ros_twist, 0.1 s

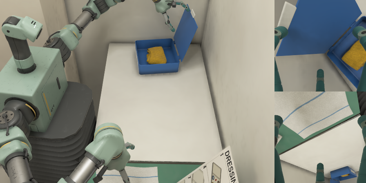R 417 -241 160, 2 24 -97, -59 79 18, 142, tips 0 -82 147, 71 41 146, -71 41 147. L 547 581 266, 60 18 -78, -9 -95 -29, 130, tips 0 73 147, 63 -36 146, -63 -36 147. Base. Camera 567 -754 1049, -12 70 -70, 99 16 0

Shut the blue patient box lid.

right_twist: {linear: {x: 0.000, y: 0.000, z: 0.000}, angular: {x: 0.00, y: 0.00, z: 0.00}}
right_gripper: {position: 0.142}
right_thumb: {thumb_x: 0.000, thumb_y: 0.000, thumb_z: 0.000}
right_index: {index_x: 0.000, index_y: 0.000, index_z: 0.000}
right_middle: {middle_x: 0.000, middle_y: 0.000, middle_z: 0.000}
left_twist: {linear: {x: 0.029, y: 0.013, z: 0.049}, angular: {x: 0.12, y: -0.20, z: -0.12}}
left_gripper: {position: 0.130}
left_thumb: {thumb_x: 0.000, thumb_y: 0.000, thumb_z: 0.000}
left_index: {index_x: 0.000, index_y: 0.000, index_z: 0.000}
left_middle: {middle_x: 0.000, middle_y: 0.000, middle_z: 0.000}
cmd_vel: {linear: {x: 0.000, y: 0.000}, angular: {z: 0.00}}
